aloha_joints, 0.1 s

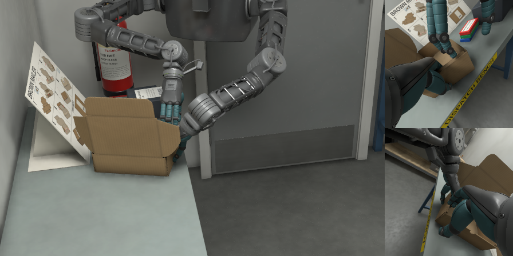R joints 91 19 -97 100 44 -72 82, 569 49 913, 14 2 -99, 98 16 14, 68, tips 15 5 124, 21 89 126, 4 88 125, -13 89 122. L joints 67 12 -50 44 83 -80 -67, 667 76 842, -1 0 -100, -4 100 0, 3, tips 16 -51 121, 21 -69 125, 4 -68 123, -12 -67 121. Torso joints 264. Base. Camera 2157 675 1897, -81 -29 -51, -31 95 -5
[1.161, 0.202, -0.866, 0.760, 1.451, -1.397, -1.176, 0.03, 0.016, -0.051, 0.121, 0.021, -0.069, 0.125, 0.004, -0.068, 0.123, -0.012, -0.067, 0.121, 1.582, 0.333, -1.702, 1.744, 0.774, -1.255, 1.428, 0.71, 0.015, 0.005, 0.124, 0.021, 0.089, 0.126, 0.004, 0.088, 0.125, -0.013, 0.089, 0.122, 0.264, 0.000, 0.000, 0.000]

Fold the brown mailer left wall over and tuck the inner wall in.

[1.163, 0.199, -0.866, 0.753, 1.451, -1.396, -1.179, 0.00, 0.019, -0.074, 0.107, 0.020, -0.046, 0.116, 0.005, -0.060, 0.120, -0.012, -0.064, 0.120, 1.582, 0.333, -1.702, 1.743, 0.774, -1.255, 1.427, 0.71, 0.015, 0.006, 0.124, 0.021, 0.089, 0.126, 0.004, 0.088, 0.125, -0.013, 0.089, 0.122, 0.264, 0.000, 0.000, 0.000]
